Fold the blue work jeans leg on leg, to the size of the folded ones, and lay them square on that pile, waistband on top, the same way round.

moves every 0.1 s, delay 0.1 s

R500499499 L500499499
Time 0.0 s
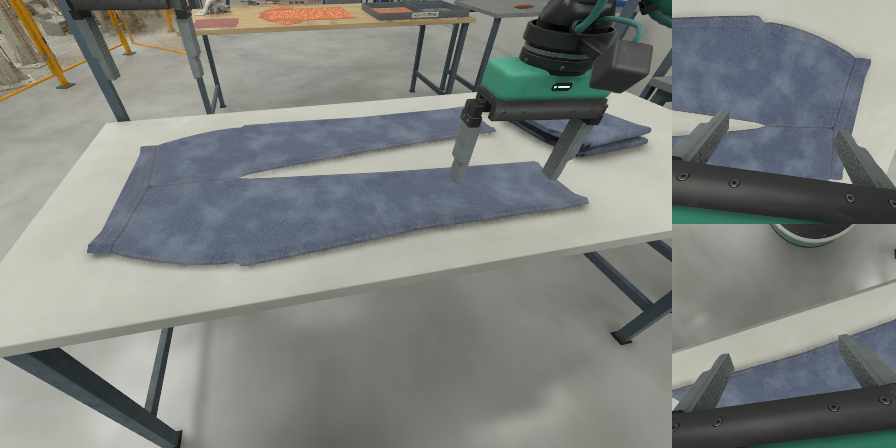C545 R553560331500600500400500495110e634520290 L435542370500600500400500495110e385502292 E497543

E500510
E500535
E500565
E500587
E500589
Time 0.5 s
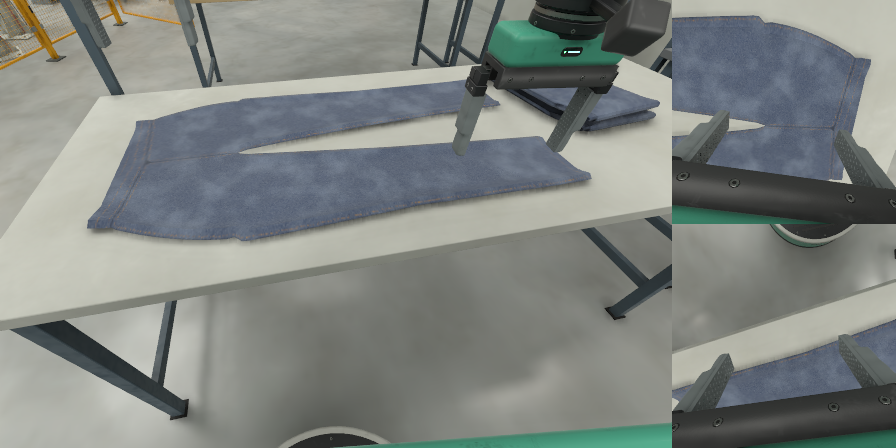C551 R553558332500600500400500495110e634518291 L435540371500600500400500495110e385500293 E497549

E500569
hold
hold
hold
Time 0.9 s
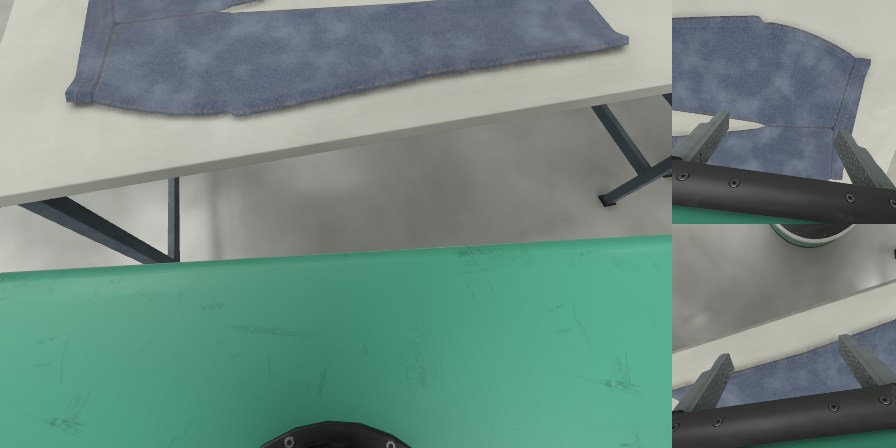C570 R553553335500600500400500495110e634513295 L435534375500600500400500496110e385495297 E497568

hold
hold
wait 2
B502498501
B509491504
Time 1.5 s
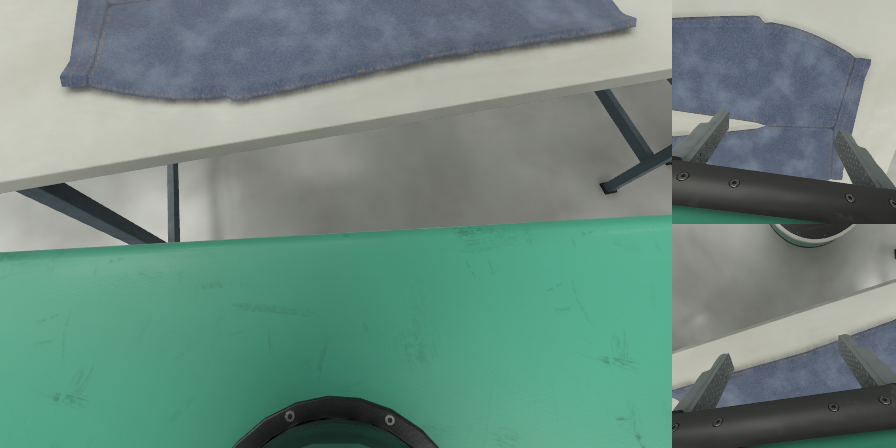C570 R553553336500600500400500495110e634512295 L435534375500600500400500496110e385495297 E497569

B518482507
B526473510
B533466513
B540459516
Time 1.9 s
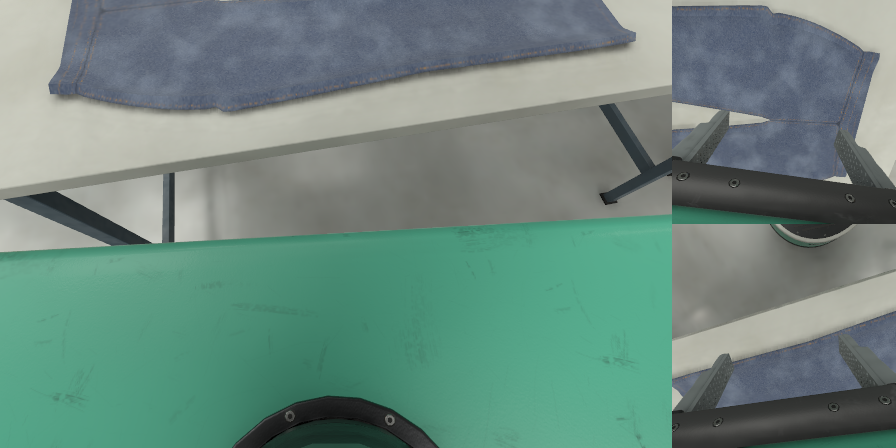C570 R553553336501600500400501495110e633512293 L435535376500600500400500496110e384495297 E497569

B544455518
B546453519
B548452519
B547453518
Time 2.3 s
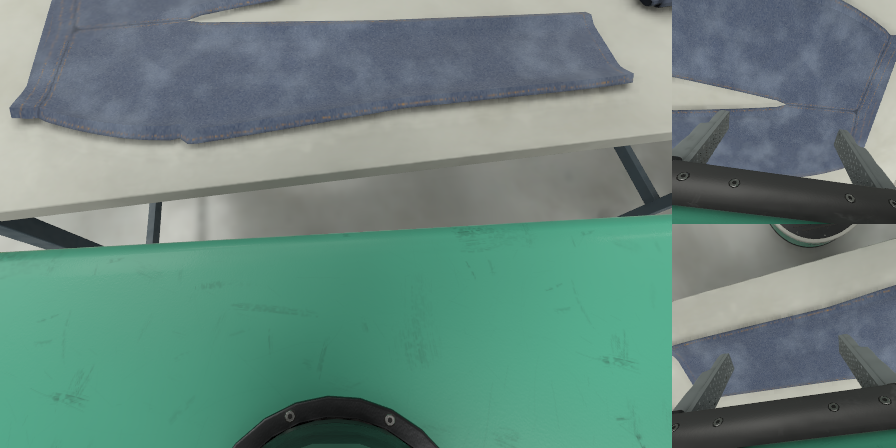C570 R553553336500600500400500495110e634512295 L435534375500600500400500496110e385495297 E497569

B543457517
B538461515
B531468513
B524476510
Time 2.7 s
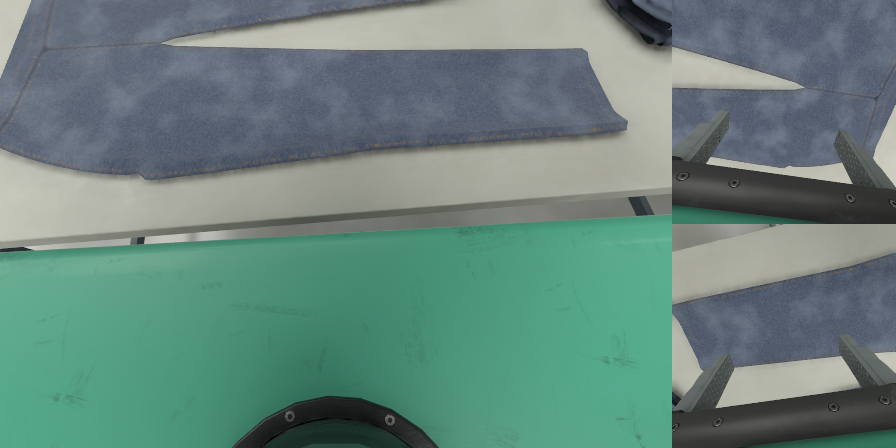C570 R553553335500600500400500495110e634512294 L435534375500600500400500496110e384495296 E497569

B515485506
hold
hold
hold
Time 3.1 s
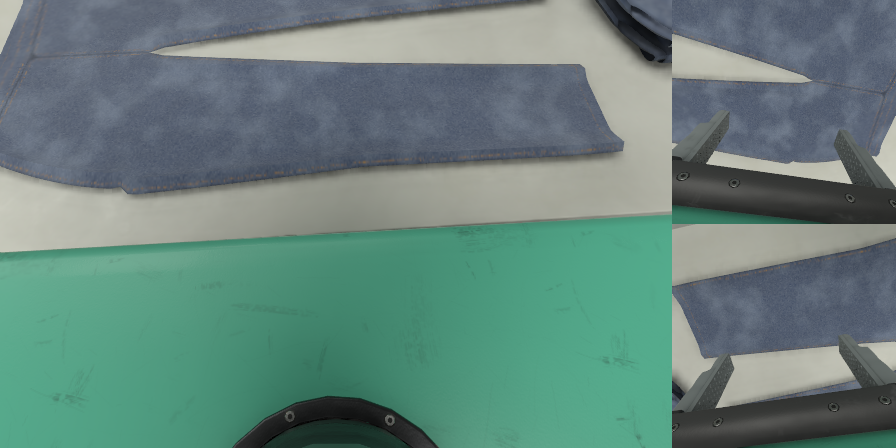C570 R552553335500600500400500495110e634512294 L435534375500600500400500496110e384495296 E497569

hold
hold
R500500500 L500500500 E497497
E479481
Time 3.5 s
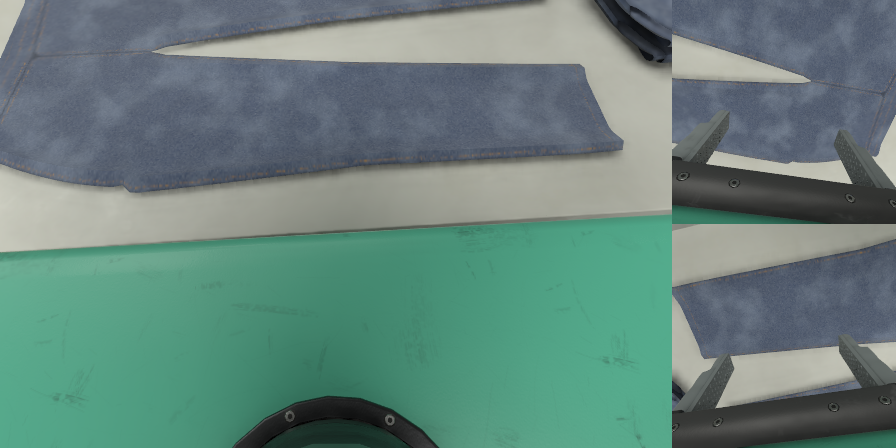C570 R553553336500600500400500495110e634512295 L435534375500600500400500495110e385495297 E497569

E449455
E414425
E389404
E381397
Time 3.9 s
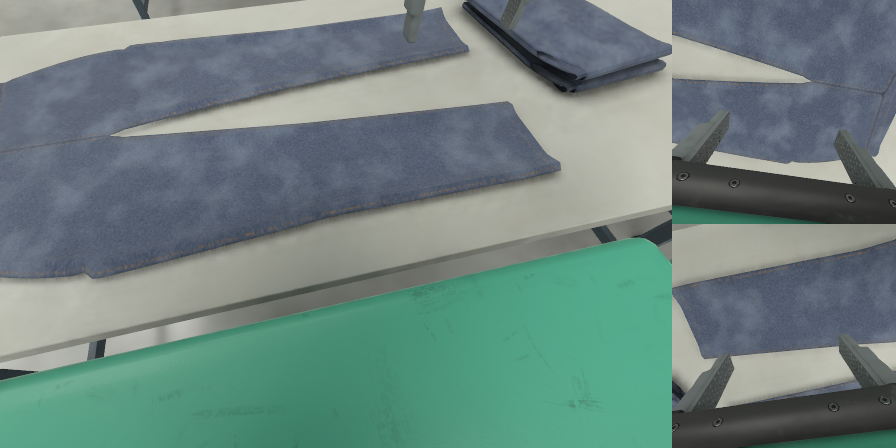C559 R529556343500600500404500473110e618515321 L406537355500600500404500474110e374498268 E484558

E392407
E422432
hold
hold
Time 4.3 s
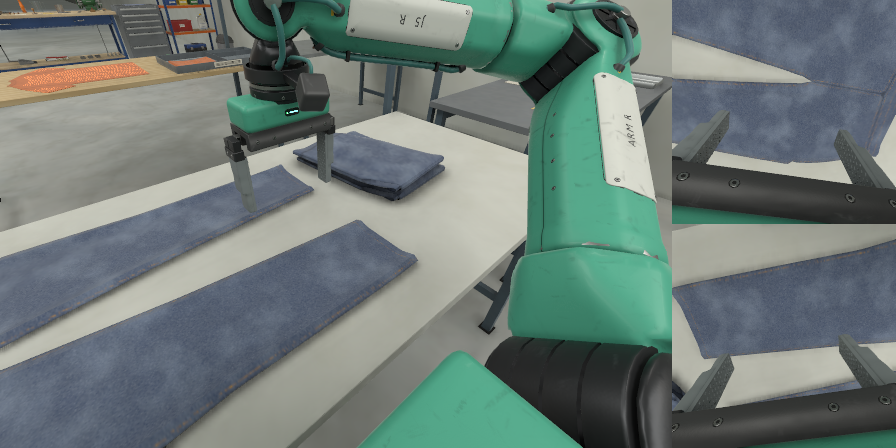C538 R481563343500600500423500436110e571522360 L364544303500600500423500436110e371505211 E459536

hold
hold
L501499499
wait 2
E508502
E531508
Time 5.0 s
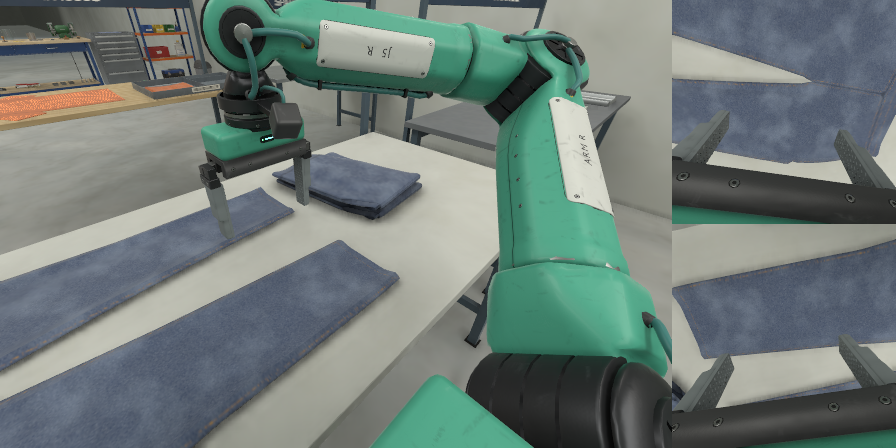C536 R477563342500600500426500433110e566523362 L361545297500600500426500433110e372505206 E457534

E565517
E598526
E620532
E624533
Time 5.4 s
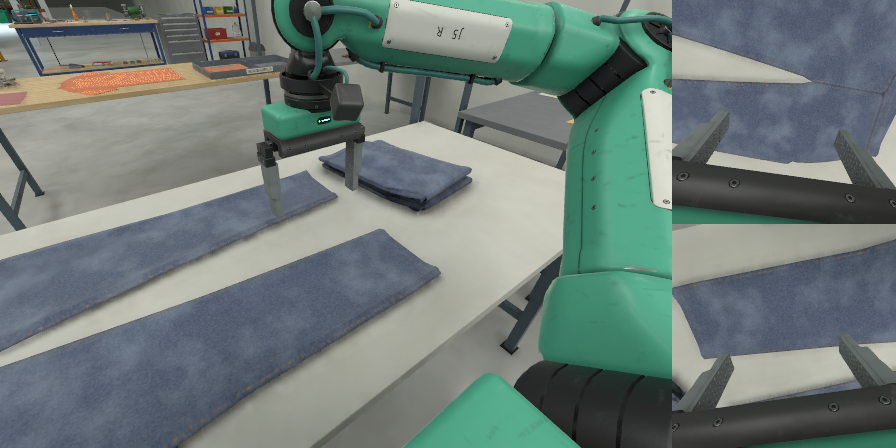C539 R500562344500600500414500449110e591522346 L377544324500600500414500450110e369504232 E469538

E610529
E579521
hold
R500499499
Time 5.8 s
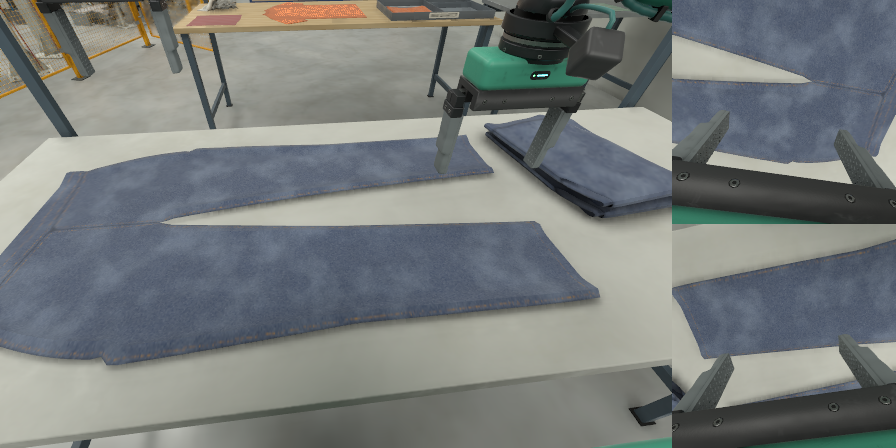C547 R554560330500600500400500497110e635519288 L438541372500600500400500497110e386502295 E498545

hold
hold
hold
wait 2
R501500502501502500500 L497500500
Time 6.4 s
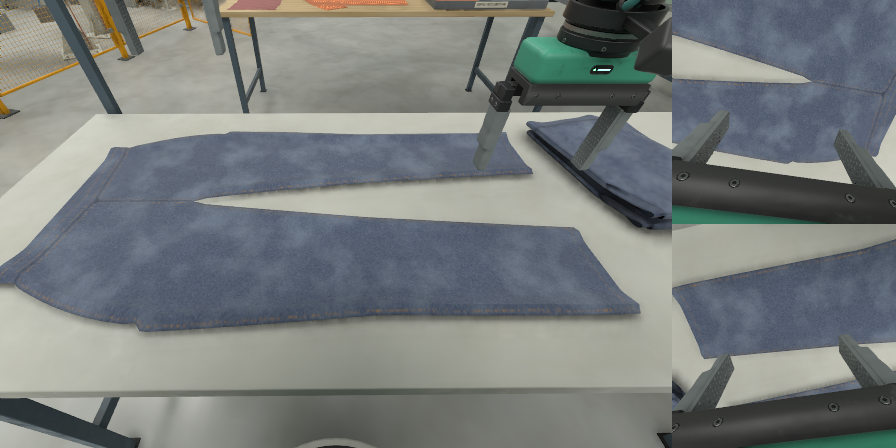C547 R558559328500600500400500501110e637519282 L443541374500600500400500502110e389501299 E500546

R503500505501505500500 L494501502500499500500
R505501510502509501500 L490503504501499500500
R507501514502513501496 L488504505502499500496
R509502517503516500500 L486505505502500500500
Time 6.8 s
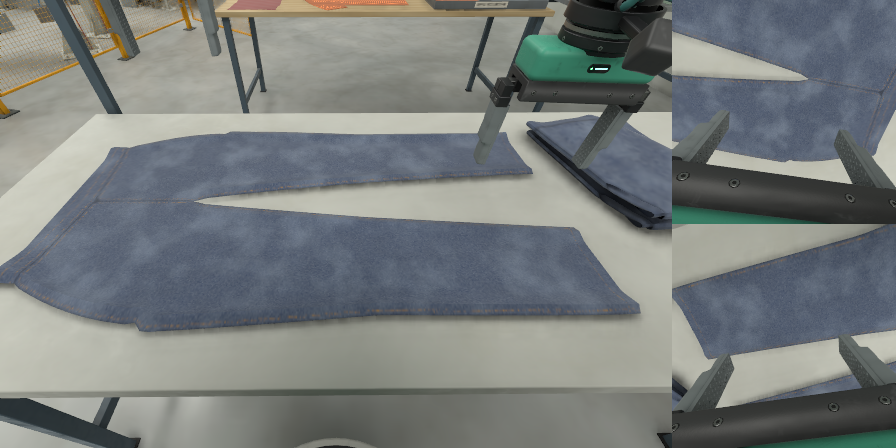C547 R560560331500600502401499510109e638520282 L441542376500600501400500501110e388502300 E500546

R511502519503518500500 L484506507502500500496
R511502520503518501500e500500500 L482507508502500500500
R511503520503518501497e500499500 L483507507502500500500
R511503520504519501500 L483506507502500500500
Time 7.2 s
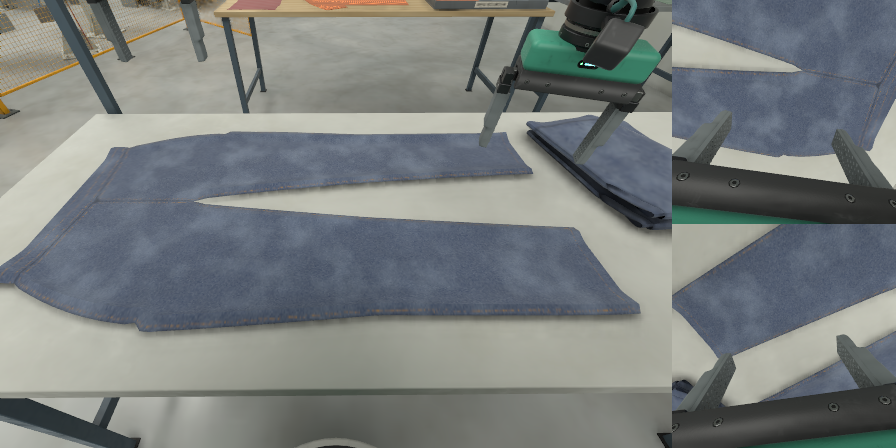C547 R565561339500600505406498535103e638520282 L434545379500600504400500500105e384505299 E500546

R511504520504519501500 L483507507502500500496
R511504521504518502500 L483508508502500500500
R511504520503518502496 L483508508503500501500e496504500
R511504520503518502500 L484507507e497504499
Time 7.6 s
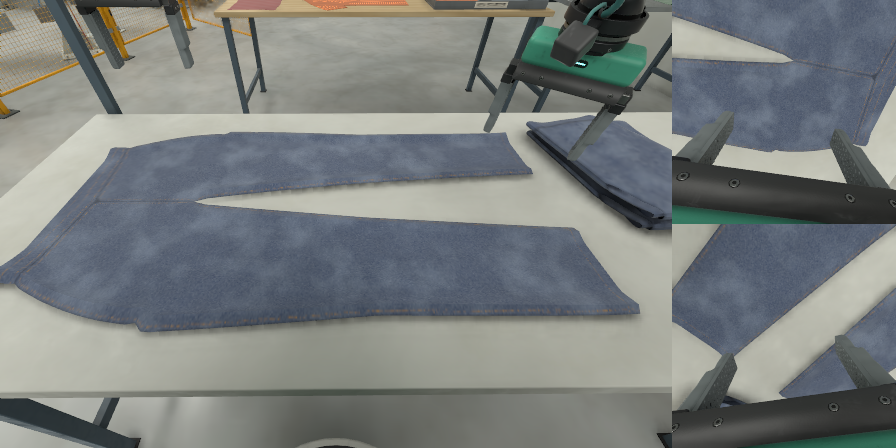C547 R570564349500599511421493561099e639522282 L426549383500600507400500501101e381508299 E500546

R511504520504518502500 L484507507502500500497e496505500
R511504521504519502500 L483508507502500500500
R511504520503519502497 L482508508503500500500
R510505520503518503500e497500504 L483508508
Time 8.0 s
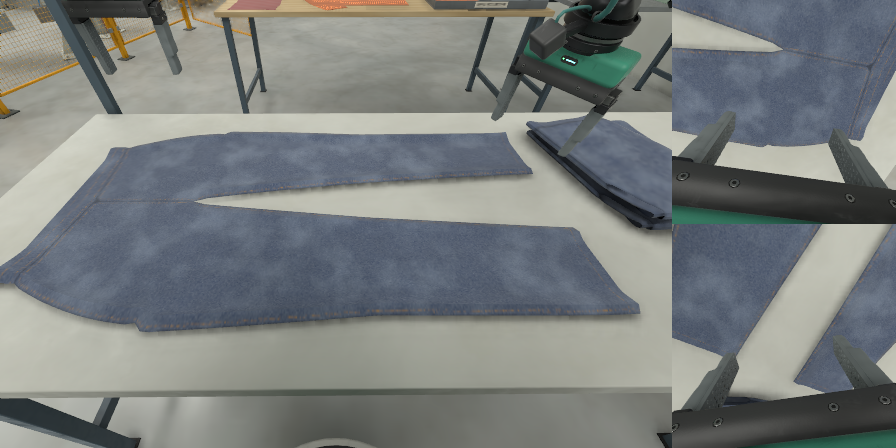C547 R574565357500599515438489578096e639522283 L420552386500600510400500501098e379509298 E500546

R511505520504518503500 L483509507502500500496
R512504520504518503500 L483509507502500500500
R511505520503518504497 L483509507503500500500
R510505521503518504500 L484509508
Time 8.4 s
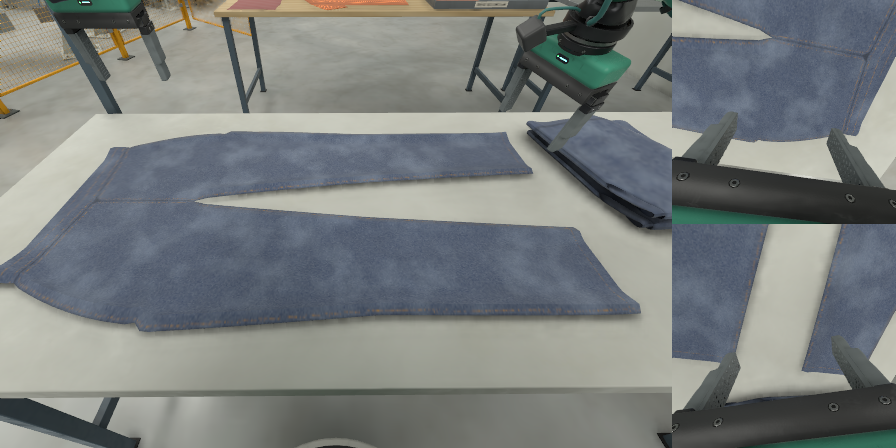C547 R580568367500598520464482592093e638523284 L412556391500599513400500501094e375513298 E500546

R511506520503518504500 L484509507502500500497
R511506520504518504500 L483510507502500500500
R511505520504518504496e496500506 L483510507503500500500e497505501
R511505520504518504500 L483509508
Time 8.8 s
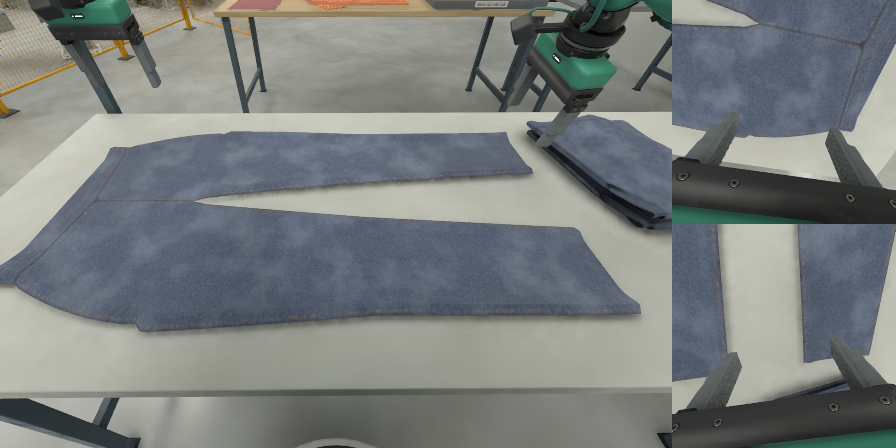C547 R584570375500597524488477596089e638524286 L406560394500599516400500501091e373516298 E500546

R511505520503518504500 L484509508503500500497
R511506520503518505500 L483510507
R511507521503518505497 L483511507502500500500
R511507520504517505500 L484511507502500500500
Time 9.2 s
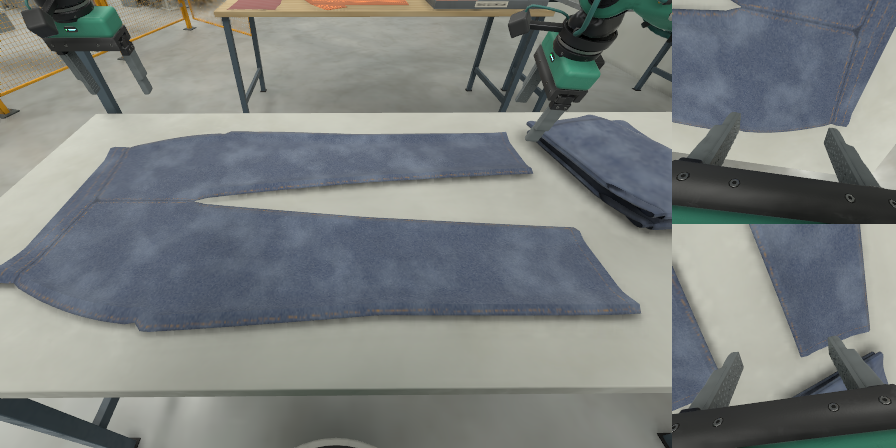C547 R589573384500596528514473595086e636525288 L399565397500598518400500501088e371518298 E500546

R511507520504518506500 L484511508503500500496
R512507520504518506500 L483511508
R511507520503518506496 L483511507502500500500
R511508520503517506500e493502510 L483511507503500500500
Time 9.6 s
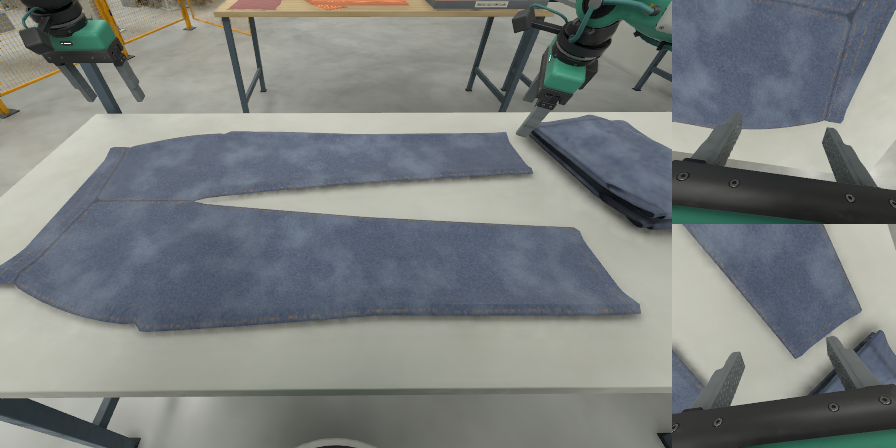C547 R594577392500595532540470587082e635527291 L392570401501598521400500501084e369522299 E500546

R511508520504517506500 L483512507503500501497
R511508520504517506500 L483512507
R511509520503517507497 L484512508502500500500
R512509521503517507500 L484514508502500500500
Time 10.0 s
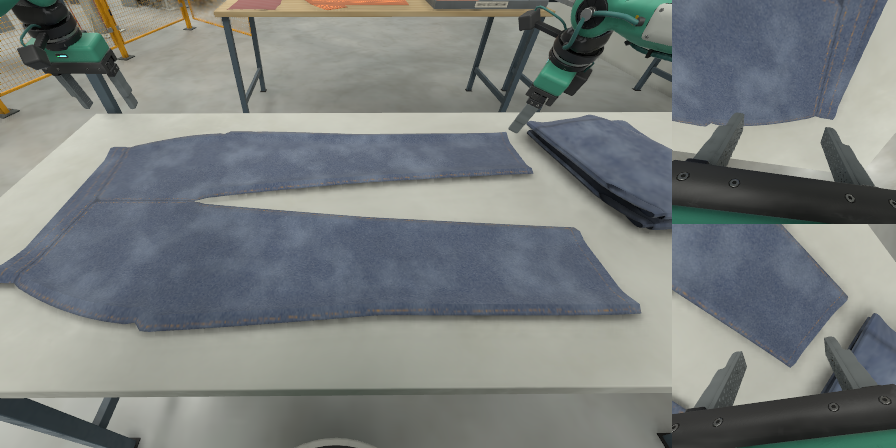C547 R599581402500593537566472570079e633529295 L385576405500597525400500501081e368527300 E500546

R511509520503517507500 L483513507503500500496
R511509520504517507500 L483513507
R511510520504517507496 L484513507502499500500
R511510520503517508500 L484514508503499500500
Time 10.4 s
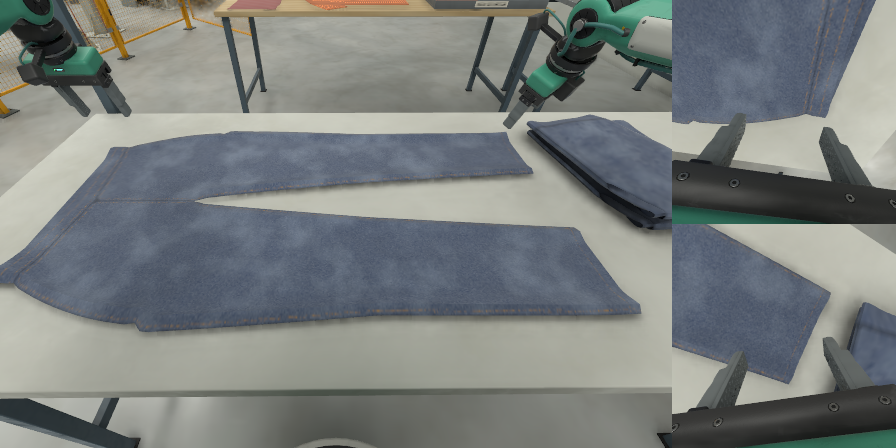C547 R603585410500591540582476553075e631531298 L378581409500596527400500501077e367530300 E500546

R511511520503517508500 L484514508503500500497
R511510520504517508500 L484514507
R511510520504517508497 L484514507502500500500
R512510520504516508500 L483514507503500500500
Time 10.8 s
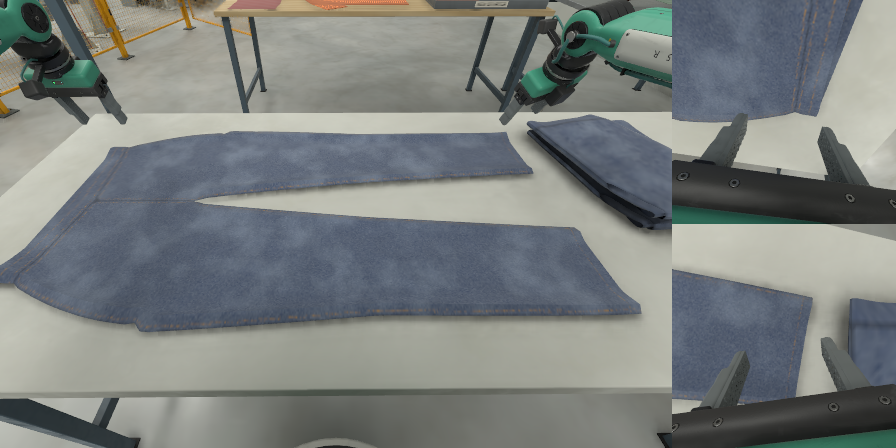C547 R608589419500590544594485530072e629535303 L372587412501595530400500501074e366535302 E500546

R511511519503516508500 L483514507503500501497e503509507
R510510518503515508500 L485513506e505508508
R509508516503513507500 L488511506502500500500e505508508
R508507511502510505500 L491508504
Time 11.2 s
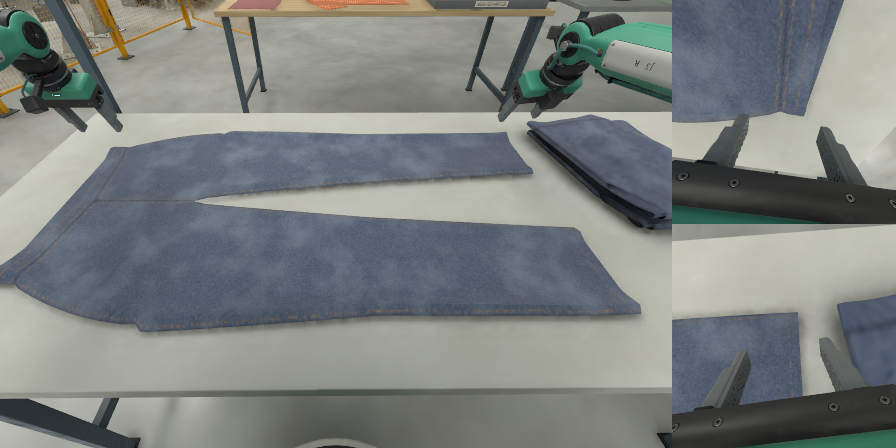C547 R613594427500588548600495508072e625539308 L365593416500594533400500501071e366538303 E500546

R504504507502507504497 L494506502
R502501503501503502497 L497501501
hold
R500499499500500500500
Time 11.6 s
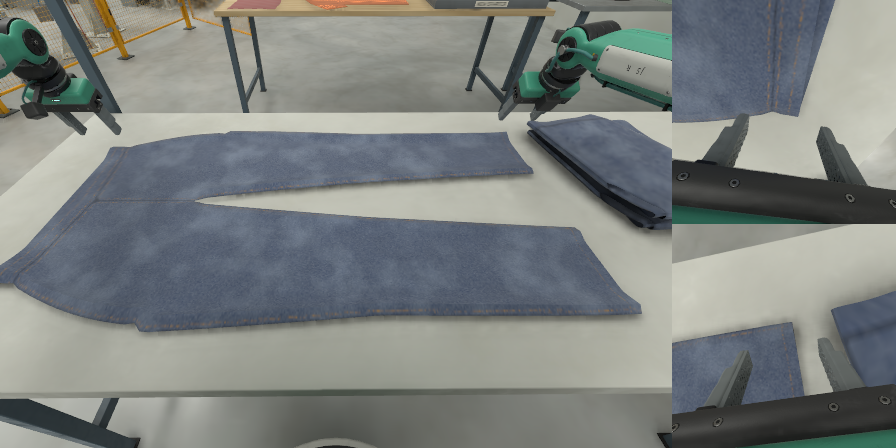C547 R614596430500587549600500500069e623541310 L363596417501594534400500501071e367540304 E500546

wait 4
L500499498
R501498498 L500498497
hold
R500498498 L501498498
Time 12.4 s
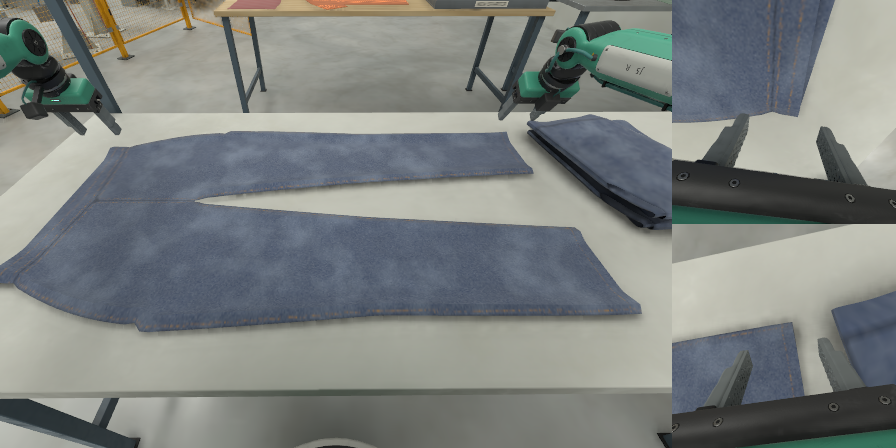C547 R614596430500587549600500499069e623541310 L363596417500594534400500500071e367540304 E500546

hold
R500499498
L501499499501500500497
R500501499 L501501500
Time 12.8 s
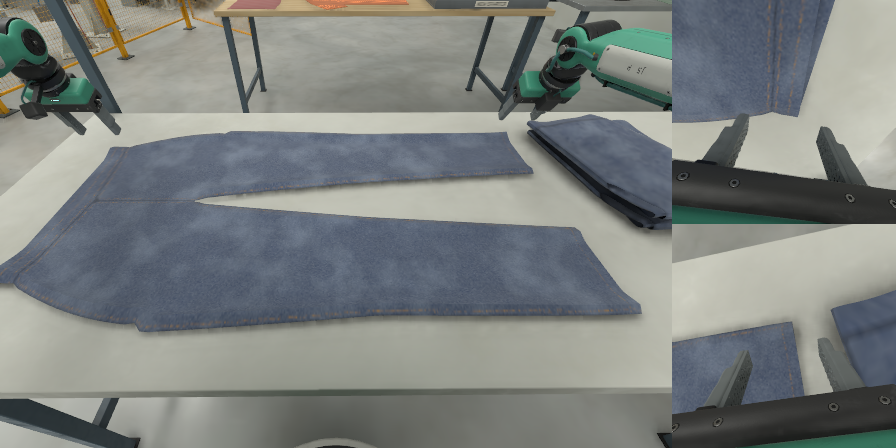C547 R614596430500587549600500499069e623541310 L363596417500594534400500501070e367540304 E500546

R499504501501500500497 L501503501
R497508502 L503508503
R496511502e493504507 L504511504500500501496
R495513503 L504513505
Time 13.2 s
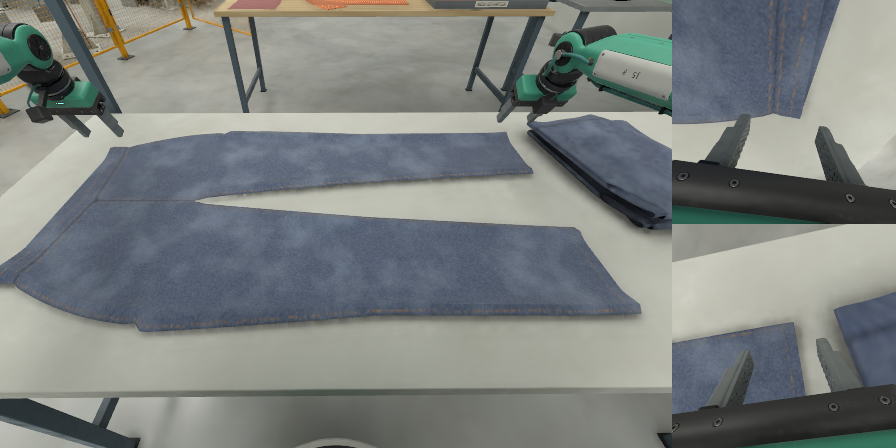C547 R613599431500587550600500499066e622542311 L364599418500594535400500501064e367542305 E500546

R495515504500500500495 L504514505500500500497
R495516504 L505516505
R495516504 L505516506
R495514503 L505514505
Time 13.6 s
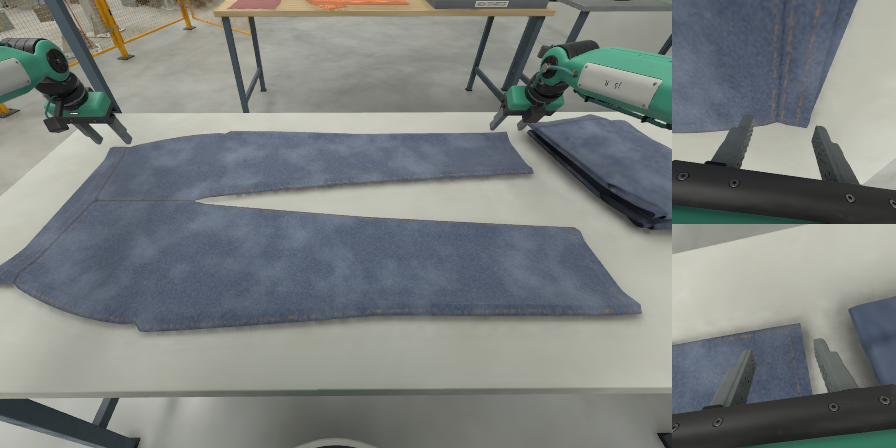C547 R611605433500587550600500499061e620545313 L366606421500594534400500501061e370545308 E500546

R496512502500500500497 L504512504501500500497
R497508501 L503509503
R498506500 L502505502
R499503500 L502502500
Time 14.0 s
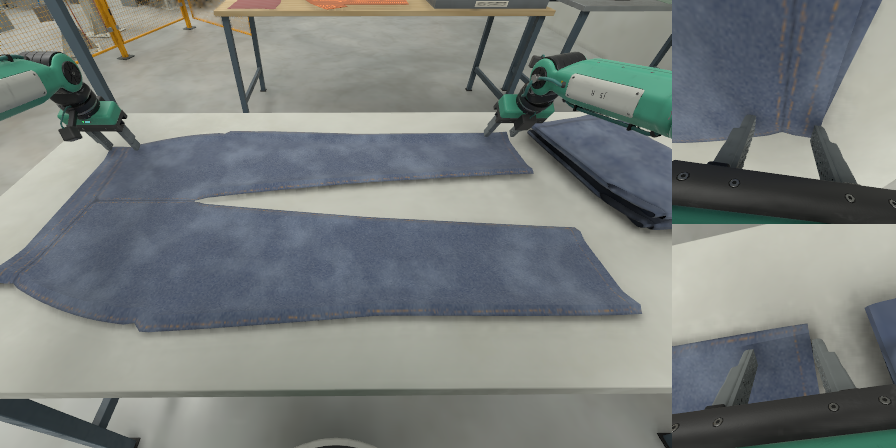C547 R610610434500587550600500500058e619548315 L367610423500594535400500501058e371548310 E500546

hold
hold
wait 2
R500500499 L500500499
R500501500 L500501500
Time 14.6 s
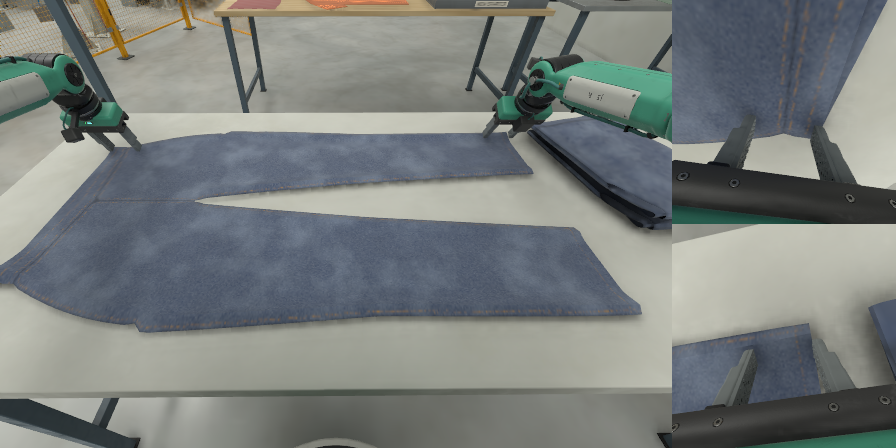C547 R610610434500587550600500499058e618548315 L367611423500594535400500501058e371548310 E500546

R500502501 L501502500
R500502501 L501502500
R500501500 L500502500
R500501500 L500501500
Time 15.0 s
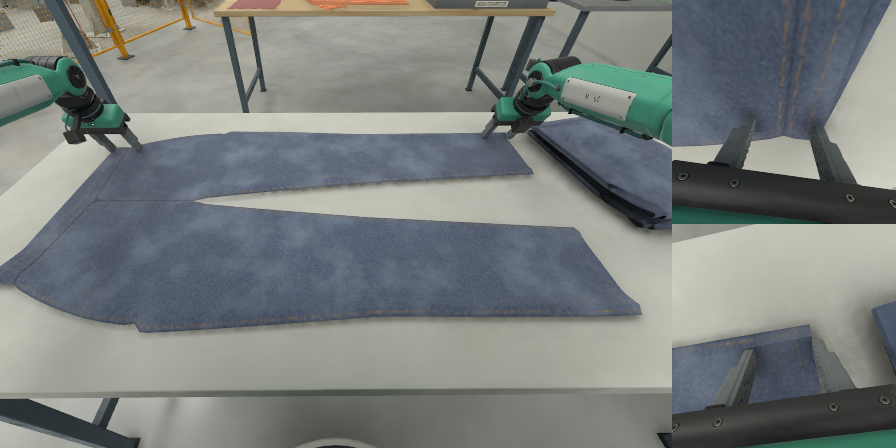C547 R610611435500587550600500499058e618549316 L367612423500594535400500501058e371549311 E500546

R500502500 L501502500
R500503500
R500502500
R499502501
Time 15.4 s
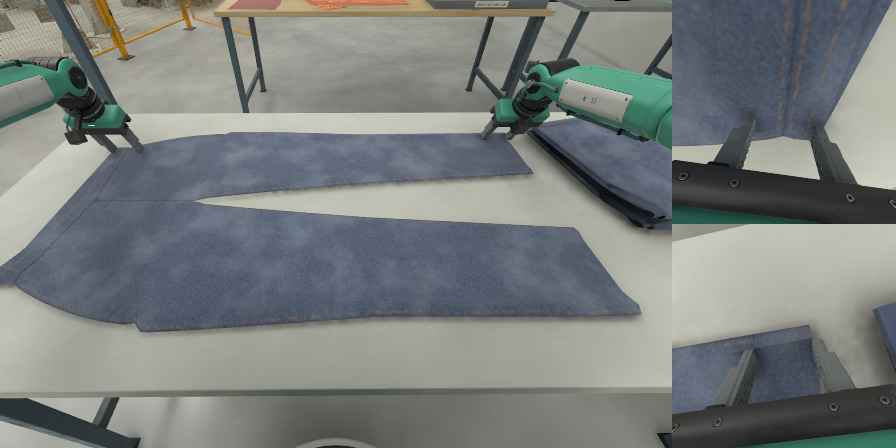C547 R610612436500587550600500499058e617550316 L367612424500594535400500500058e372549312 E500546

hold
L500502500
hold
R500502500
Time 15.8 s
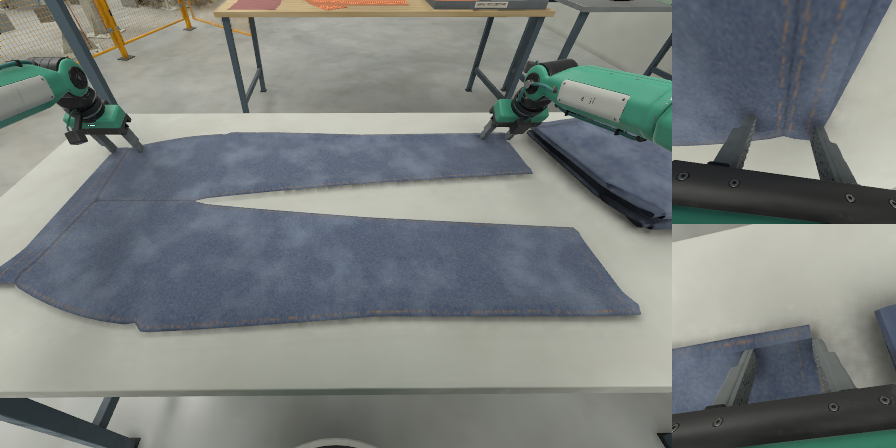C547 R609613436501587550600500500058e616550317 L367612424500594535400500500058e372549312 E500546

hold
hold
L500503500
hold
R500503500
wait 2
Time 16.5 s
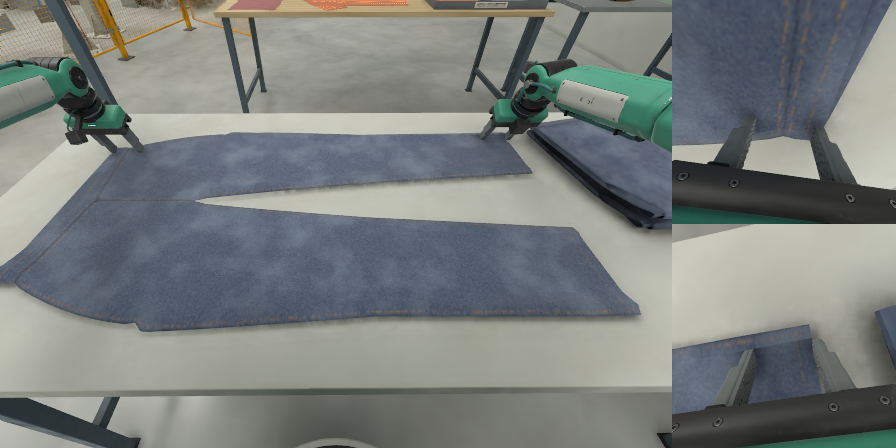C547 R609613437501587550600499500058e616550317 L367612424500594535400500500058e372550312 E500546

R500503499500500501493 L501503499500500500493
hold
R499503500500500501490 L502503500500500500493
R497503499 L503503500
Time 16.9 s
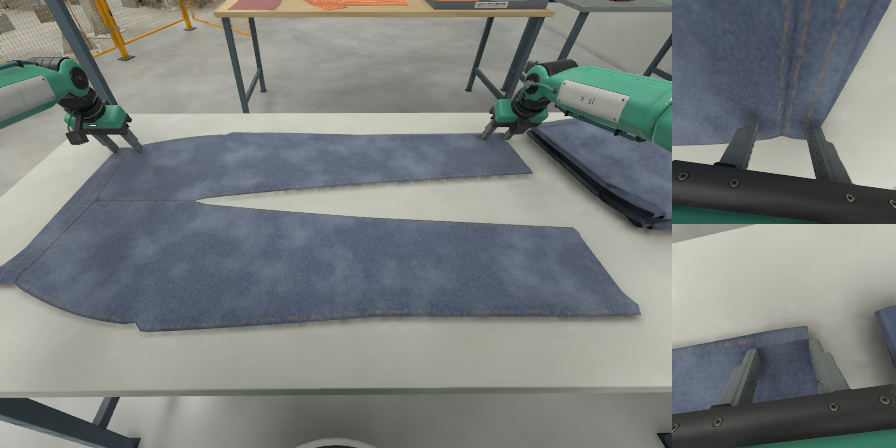C547 R609613437500586550600500500046e616550317 L367612424500594535400499500044e372549312 E500546

R496503499500500500493 L504503499499500500493
R496503499 L505503499
R495503499499500501493 L505503499500501499494
R495503499499500501500 L505502499
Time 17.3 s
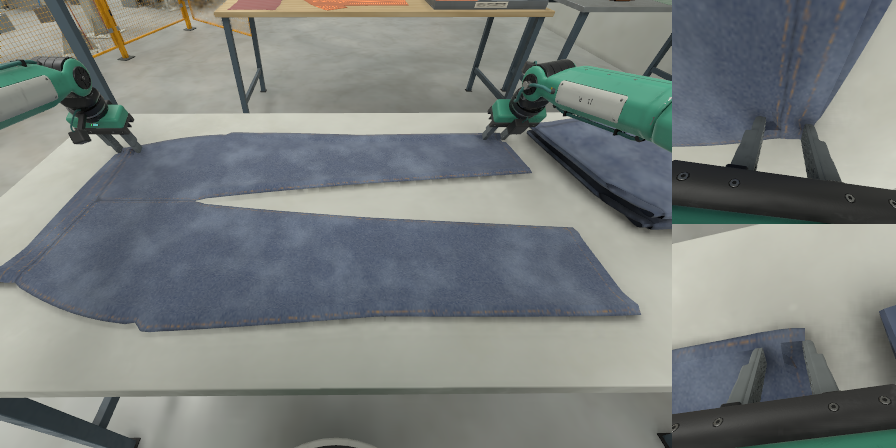C547 R608613437501586551600499499032e616550317 L368612424499594535400499500032e373549312 E500546

R495503499500500500493 L504503499500500500492
R495503499500500500500 L505503499
R496503499500500501493 L505503499500500500494
R496503500 L505503499
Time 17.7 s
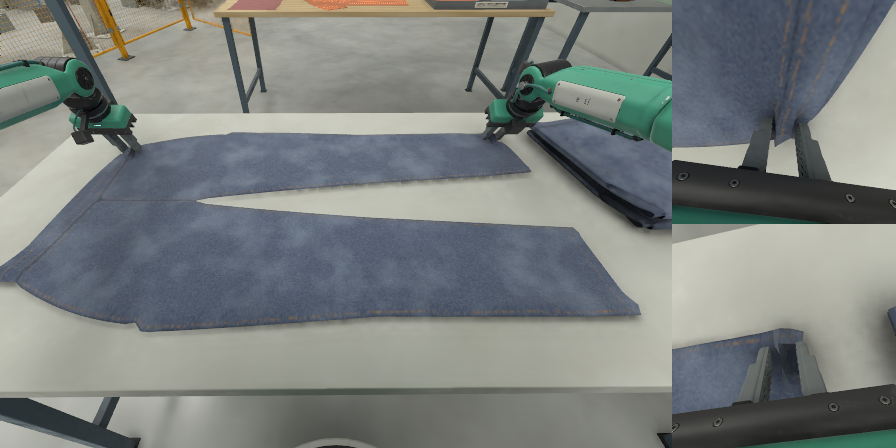C547 R606613437501586551600500499019e616549317 L370612424499594535400499501019e372549312 E500546

R495503499499500500493 L505503499500500499493
R495503499 L505503500
R495503499500500500495 L504503500499500500494
R496503499 L505503499
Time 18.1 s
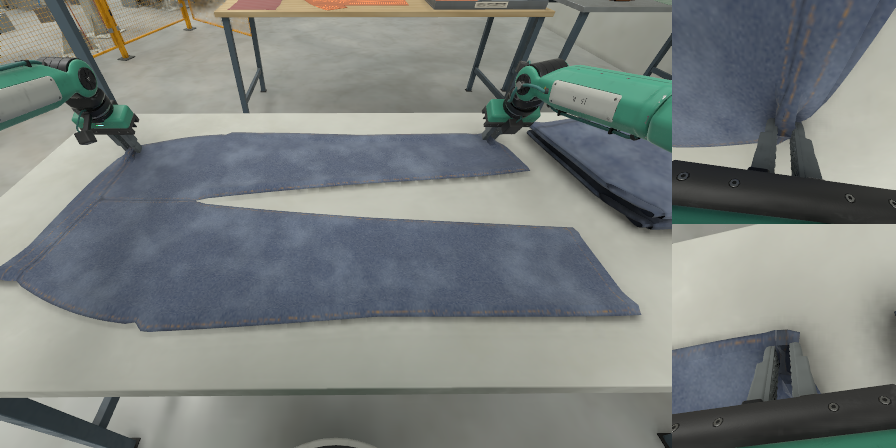C547 R605613437501586550600500499008e615549318 L372612424500594535400500501011e372549312 E500546

R497503499 L505502499500500500494
R497503499 L504503499500500499494
R497503499 L502503499500500499495
hold
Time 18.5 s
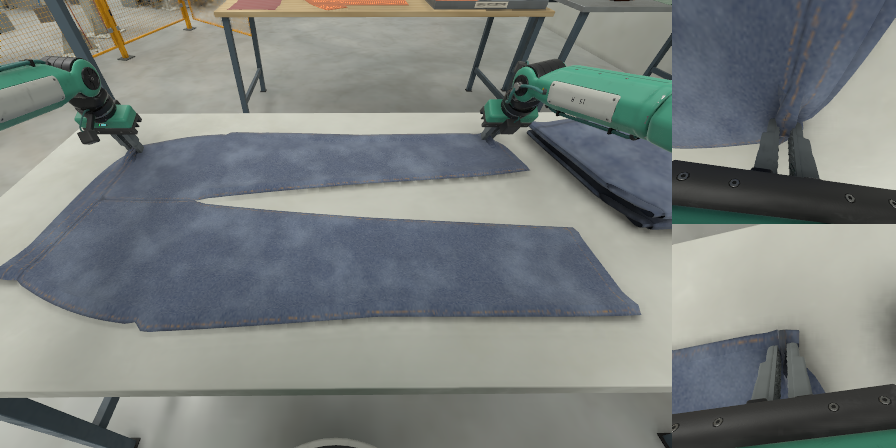C547 R604613437501586551600500499008e615549318 L373612424500594535400500501010e373548312 E500546

hold
R499504499
hold
hold
hold
hold
hold
hold
hold
hold
hold
hold
hold
hold
R499503499
hold
R499504499
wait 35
R500500499499500501500 L501500499
R500495498498500501500 L501497498
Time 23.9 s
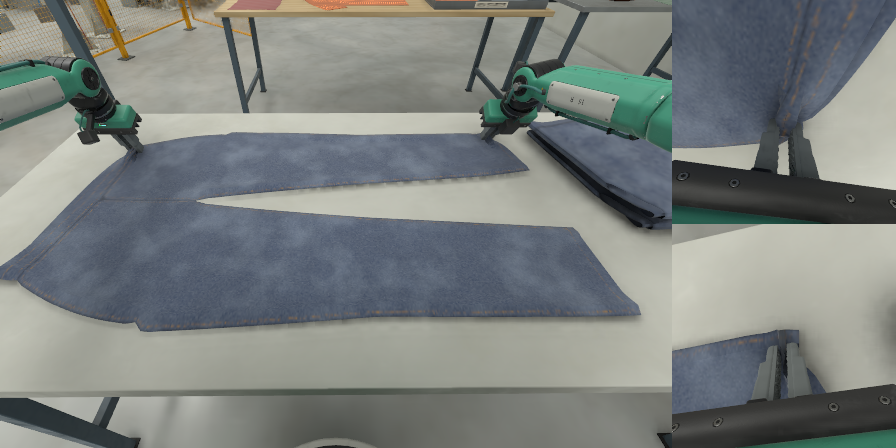C547 R603612437501586551600500499008e615549318 L373612424500594535400500501010e372548312 E500546

R500488497499500501495 L501491497
R500480495 L501484495
R500474493501500500500 L501479494501500500500
R500472493 L501478493
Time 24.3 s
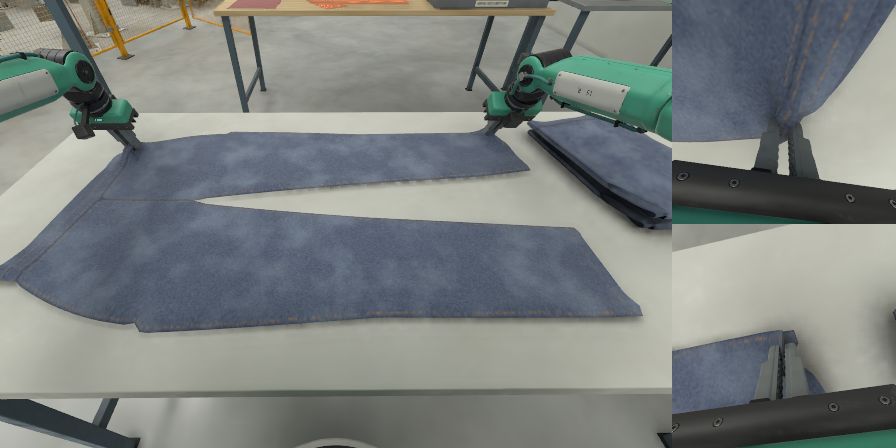C547 R603607435500587550600501499005e616547316 L373608422500594535400500501010e371547310 E500546

R500473492501500500500 L500479492502500500500
R500474491 L500480491
R501474489502500500500 L500481490e496490492
R501473487 L501481489501500500500e495490492
